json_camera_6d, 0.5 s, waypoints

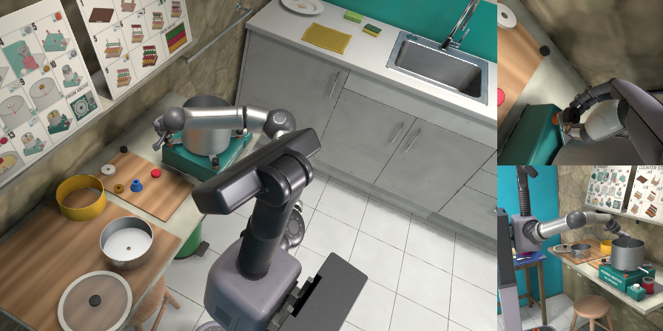R -272 -92 1219, 6 50 86, -69 -61 40, 20, tips 12 21 105, 20 54 106, 5 54 105, -8 35 49. Base. Camera 1020, 16 -66 -74
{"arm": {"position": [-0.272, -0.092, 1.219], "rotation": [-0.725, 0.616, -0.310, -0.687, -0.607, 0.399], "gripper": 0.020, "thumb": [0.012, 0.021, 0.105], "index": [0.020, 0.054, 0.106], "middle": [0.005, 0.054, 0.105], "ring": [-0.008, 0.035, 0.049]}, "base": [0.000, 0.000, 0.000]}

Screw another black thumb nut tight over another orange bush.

{"arm": {"position": [-0.264, -0.114, 1.227], "rotation": [-0.755, 0.590, -0.286, -0.652, -0.632, 0.420], "gripper": 0.005, "thumb": [0.013, 0.030, 0.103], "index": [0.019, 0.049, 0.105], "middle": [0.005, 0.051, 0.103], "ring": [-0.008, 0.035, 0.048]}, "base": [0.000, 0.000, 0.000]}
